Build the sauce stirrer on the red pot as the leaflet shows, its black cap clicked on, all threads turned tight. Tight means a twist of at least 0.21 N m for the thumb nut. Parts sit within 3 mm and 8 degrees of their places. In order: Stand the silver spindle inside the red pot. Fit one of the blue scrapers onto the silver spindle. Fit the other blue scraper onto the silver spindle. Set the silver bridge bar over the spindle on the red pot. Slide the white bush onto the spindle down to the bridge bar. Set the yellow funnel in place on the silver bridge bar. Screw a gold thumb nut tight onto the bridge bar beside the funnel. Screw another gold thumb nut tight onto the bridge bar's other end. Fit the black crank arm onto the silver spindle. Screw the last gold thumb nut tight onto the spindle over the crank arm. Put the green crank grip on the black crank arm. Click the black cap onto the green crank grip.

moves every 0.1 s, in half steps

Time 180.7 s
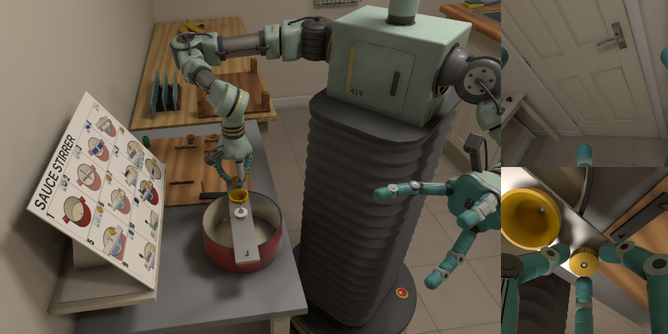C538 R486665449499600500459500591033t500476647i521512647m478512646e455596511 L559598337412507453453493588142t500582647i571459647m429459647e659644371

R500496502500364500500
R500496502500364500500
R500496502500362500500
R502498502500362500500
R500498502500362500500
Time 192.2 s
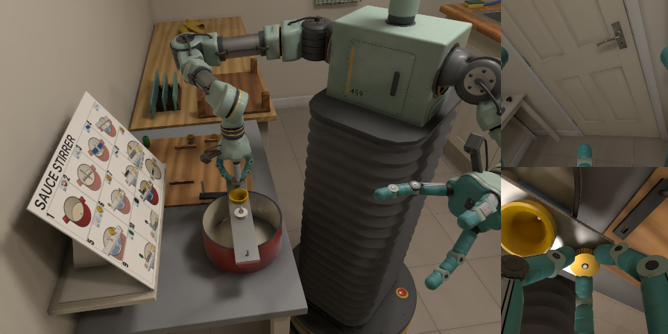C538 R486665449500600500485500599022t500482646i517509647m483509646e455597511 L559598337412507453453493588142t500582647i571459647m429459647e659644371

R502498504500628500500
R502498504500622500500
R502498506502586500500
hold
hold
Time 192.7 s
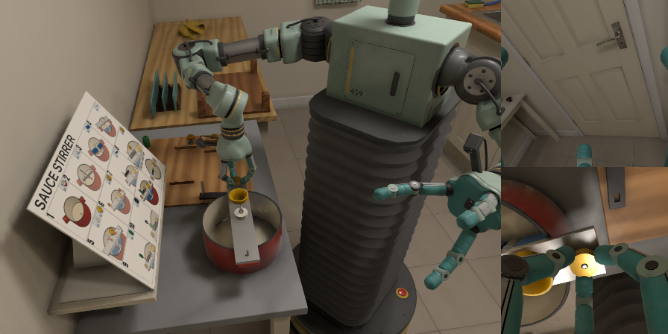C538 R486665449500600500563500577022t500481646i517509646m483509646e455603512 L559598337412507453453493588142t500582647i571459647m429459647e659644371

Ri478489487
R502496504500500500500
hold
hold
R502498504500512500500t500519489i474488484m525487484
R502498504500524500500t500522488i471486482m528485482
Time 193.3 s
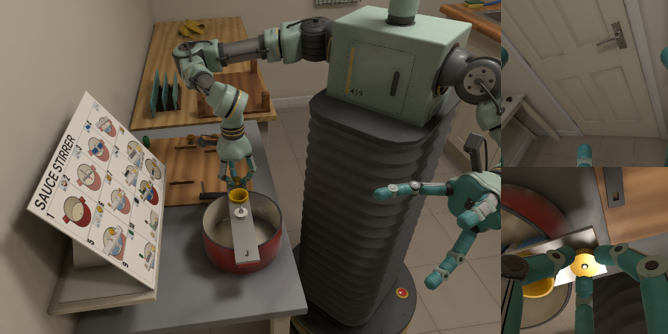C538 R486665449500600500568500573022t500482646i517509646m483509646e455603512 L559598337412507453453493588142t500582647i571459647m429459647e659644371

R502496504500534500500i471485481m528485481
R502496504500536500500t500522488
R502496504500538500500m529485481
R502496504500538500500
R502496504500538500500
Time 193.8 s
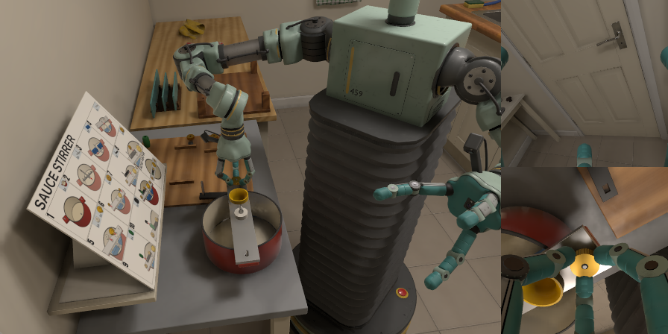C538 R486665449500600500585500553021t500482646i516509646m484509646e456605512 L559598337412507453453493588142t500582647i571459647m429459647e659644371

R502496504500538500500
R502496504500538500500
R502496504500538500500
R502496504500538500500
R502496504500540500500
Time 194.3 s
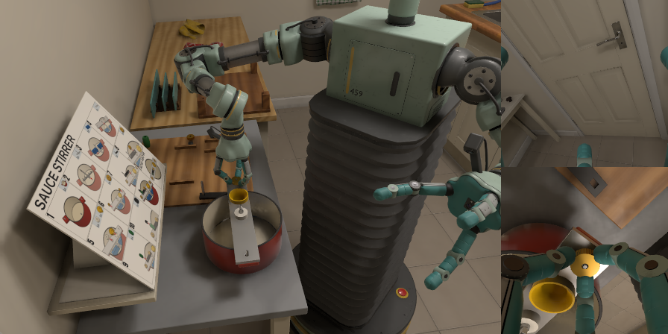C538 R486665448500600500597500524021t500482646i517508646m484510646e456607512 L559598337412507453453493588142t500582647i571459647m429459647e659644371

R504496504500540500500
R504496504500538500500i470487481m527482481
R504496504500538500500
R504496504500538500500i469490481
R504496504500538500500
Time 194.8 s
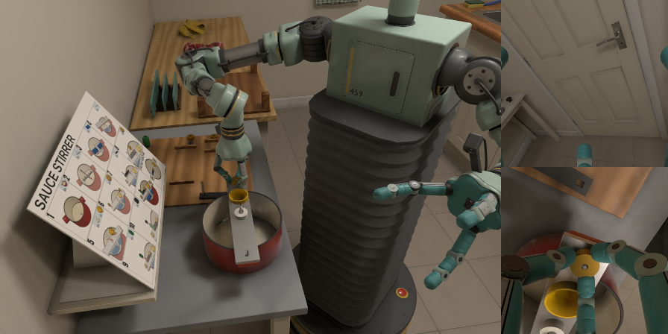C538 R486665449500600500600500494021t500482646i518505646m484512646e456609512 L558598337412507453453493588142t500582647i571459647m429459647e659644371

R504496504500538500500i468493481m527480480
R504496504500538500500
R504496504500538500500i467494481m525478480
R504496502500538498500
R504496502500536498500i467495481m525477480
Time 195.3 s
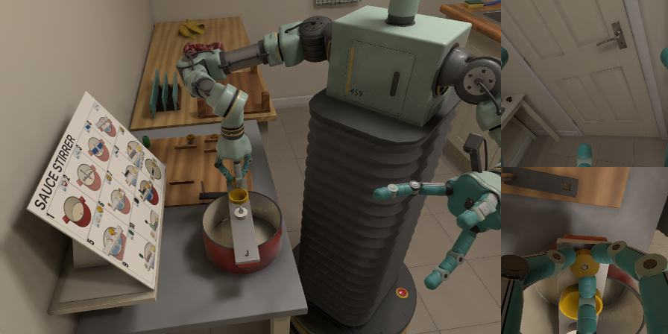C538 R486665449500600500595500468021t500482646i517506646m485512646e457612513 L559598337412507453453493588142t500582647i571459647m429459647e659644371

R502496502500526500500
hold
Rm524476480
R502498502500498500500
hold
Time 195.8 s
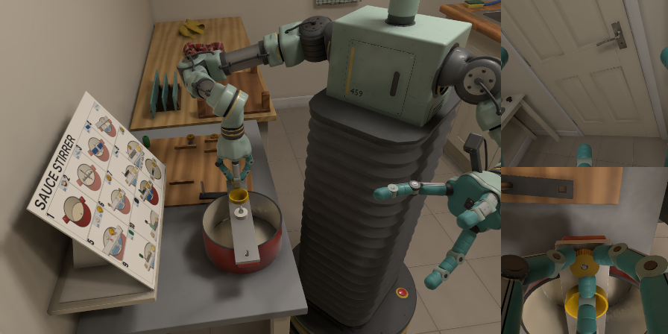C538 R486665449500600500591500459021t500482646i516508646m485512646e457613513 L559598337412507453453493588142t500582647i571459647m429459647e659644371

Rm524475479
hold
Rm523475480
R500498502500504500500
R500498502500510500500
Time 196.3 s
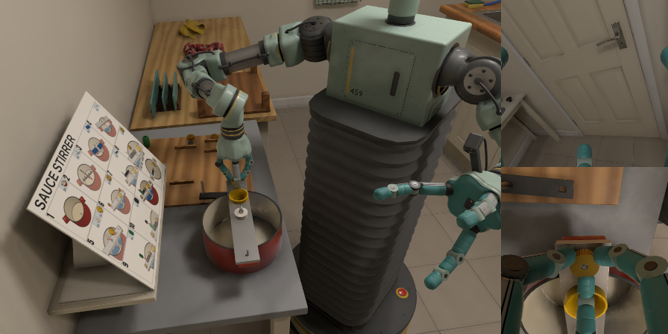C538 R486665449500600500591500459021t500482646i515509646m484511646e457613513 L559598337412507453453493588142t500582647i571459647m429459647e659644371

R500498502500516500500
R502498502500518500500
R502498502500516500500
Rt500522487i470492482m524475479
hold
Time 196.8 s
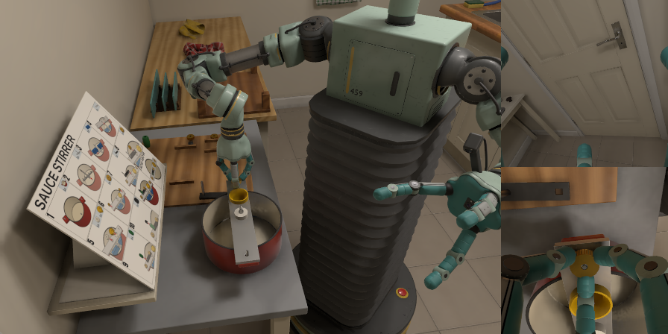C538 R486665449500600500587500451021t500482646i516509646m484511646e457613513 L558598337412507453453493588142t500582647i571459647m429459647e659644371

hold
Rt500517491i478491488m521483485
Rt500506498i491498497m507493497
Rt500499500i500501500m500501500
Rt500498500i501502500m498501500
R500498502t500497500i502502500m497501500
R500498502i502502500
Rt500498500m498500500
